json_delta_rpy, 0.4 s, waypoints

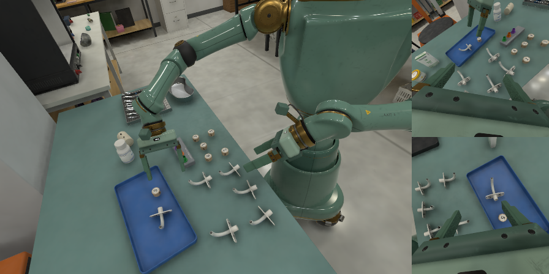R 511 -520 138, 52 24 -82, 45 -89 2, 92. L 474 -258 192, 12 -81 -58, -89 16 -42, 110. Camera 879 -240 660, -69 -25 -68, -22 97 -13

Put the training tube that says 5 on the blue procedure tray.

{"right": {"position": {"x": -6.5, "y": 5.0, "z": 5.3}, "rotation": {"roll": 0.6, "pitch": 0.1, "yaw": 0.4}, "grip": 1.00}, "left": {"position": {"x": 1.2, "y": -0.2, "z": -0.2}, "rotation": {"roll": -0.7, "pitch": 0.0, "yaw": 0.2}}}
